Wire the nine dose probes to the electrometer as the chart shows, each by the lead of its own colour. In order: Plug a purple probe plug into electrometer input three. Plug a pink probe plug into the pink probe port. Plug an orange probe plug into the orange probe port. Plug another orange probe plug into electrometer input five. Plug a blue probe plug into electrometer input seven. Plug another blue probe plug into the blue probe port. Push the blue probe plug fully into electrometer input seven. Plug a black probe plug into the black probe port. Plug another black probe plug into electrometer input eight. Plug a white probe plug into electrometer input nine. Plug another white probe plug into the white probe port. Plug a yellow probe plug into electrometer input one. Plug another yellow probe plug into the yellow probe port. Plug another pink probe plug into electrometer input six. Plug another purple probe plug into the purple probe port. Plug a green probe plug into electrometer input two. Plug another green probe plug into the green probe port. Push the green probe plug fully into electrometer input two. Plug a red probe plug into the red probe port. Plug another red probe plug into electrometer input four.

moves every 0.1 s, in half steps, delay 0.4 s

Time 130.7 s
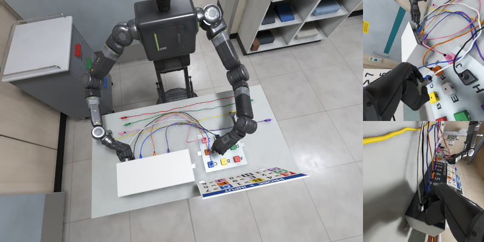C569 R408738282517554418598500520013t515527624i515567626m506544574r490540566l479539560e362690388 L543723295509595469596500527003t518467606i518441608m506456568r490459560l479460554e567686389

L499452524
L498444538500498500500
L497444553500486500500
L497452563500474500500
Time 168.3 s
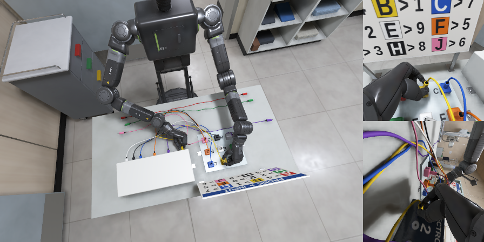C569 R491738301517555418598500520002t516533625i516555627m507545563r490543556l478542551e390688363 L549732282449584480463500593001t515464624i516440625m506455562r489457556l478458551e554698391

L504502503
L500504502
L500508502
L500508500
hold
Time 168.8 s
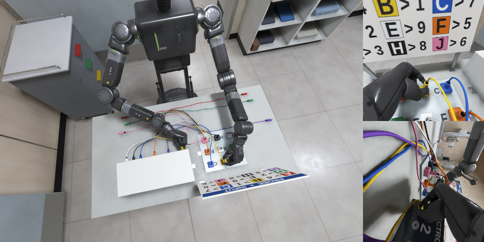C569 R491738301517555418598500520002t516533625i516555627m507545563r490543556l478542551e390688363 L550732282449584480463500593001t515464624i516440625m506455562r489457556l478458551e554698391

hold
Lt500490496i502509497
Lt500487496i502512497
L504502503i502512496
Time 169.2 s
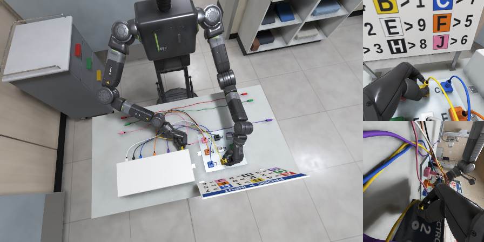C569 R491738301517555418598500520002t516533625i516555627m507545563r490543556l478542551e390688363 L550734282449584480463500593001t516464624i516440625m506455562r489457556l478458551e554698392

L505506503t500491498i501508498
L507512504t499490497i501510497
L505516503t500487495i502511496
L504514503t500485494i502513495
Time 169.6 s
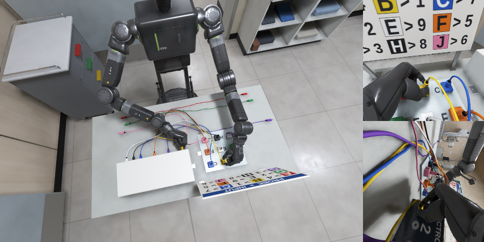C569 R491738301517555418598500520002t516533625i516555627m507545563r490543556l478542551e390688363 L550734282449584480463500593001t516463624i516440625m506455562r489457556l478458551e554698391

Lt500484494i502515494
Lt501482494i502517494
Lt501482493
Rt502525491i505475490 Lt501481493i503518494
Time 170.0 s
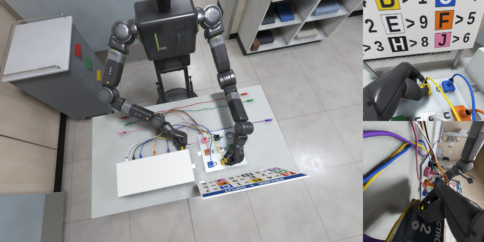C569 R491738301517555418598500520002t516533625i516555627m507545563r490543556l478542551e390688363 L551736282449584480463500593001t515463624i516440625m506455562r489457556l478458551e555698392

R499498487t503536484i507464481m500500501l500500501 L502510502t503470486i506529486m500500501l501500501
R497498483t505544477i510457473 L500516502t505462479i508536479
R499496477t505545476i510457472 L500522502i508537478
R500496471 L502528502t504461478
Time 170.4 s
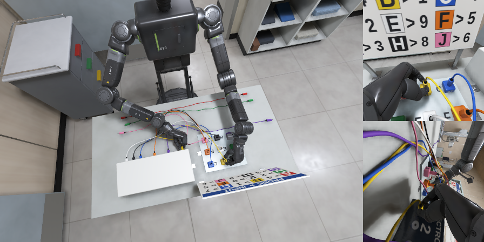C569 R491738301517555418598500520002t516533625i516555627m507545563r490543556l478542551e390688363 L551736282449584480463500593000t515463624i516440625m506455562r489457556l478458551e555698392

R500496471m500500499l501500500 L502530502
R498494469 L502532502502500498500
R501494467 L502536502
R502494464 L502540502t505462479m500500499
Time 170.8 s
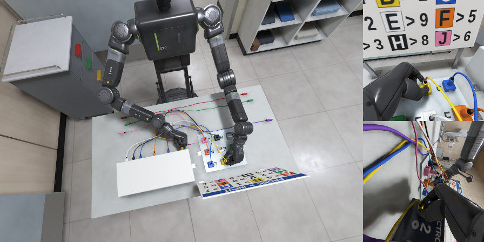C569 R491738299517555418598500520001t516534625i516556627m507545564r490543556l478542551e391688362 L552737282449584479463500593000t516463624i516441625m506455563r489457556l478458551e554698392

L502542502
hold
hold
R501500488t504541477 L498514500t503465481i507534481
